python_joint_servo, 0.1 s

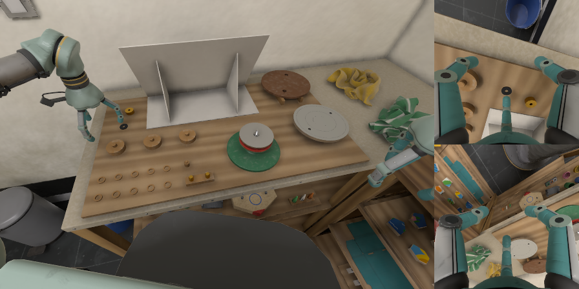R joints 93 64 -61 133 -125 145 147, 325 -295 1049, 0 0 -100, 66 75 0, 72, tips 0 -43 146, 38 22 146, -38 22 146. L joints 92 62 -94 85 -128 112 52, 498 461 913, -4 6 -100, 41 91 3, 107, tips 0 61 147, 53 -31 147, -53 -31 147. Torso joints 327. Base. Head 8 50. Camera 101 11 1357, 63 9 -77, 14 -99 0
right.servo_j([1.615, 1.110, -1.066, 2.325, -2.180, 2.535, 2.571])
right.gripper.move(0.072)
right.move_thumb(0.000, -0.043, 0.146)
right.move_index(0.038, 0.022, 0.146)
right.move_middle(-0.038, 0.022, 0.146)
left.servo_j([1.611, 1.088, -1.633, 1.481, -2.226, 1.957, 0.907])
left.gripper.move(0.107)
left.move_thumb(0.000, 0.061, 0.147)
left.move_index(0.053, -0.031, 0.147)
left.move_middle(-0.053, -0.031, 0.147)
torso.move(0.327)
base.move(0.000, 0.000, 0.000)
head.move(0.140, 0.874)

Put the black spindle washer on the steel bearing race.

right.move_thumb(0.000, -0.044, 0.146)
left.servo_j([1.598, 1.072, -1.616, 1.475, -2.231, 1.957, 0.993])
left.gripper.move(0.086)
left.move_thumb(0.000, 0.052, 0.147)
left.move_index(0.043, -0.025, 0.147)
left.move_middle(-0.043, -0.025, 0.147)
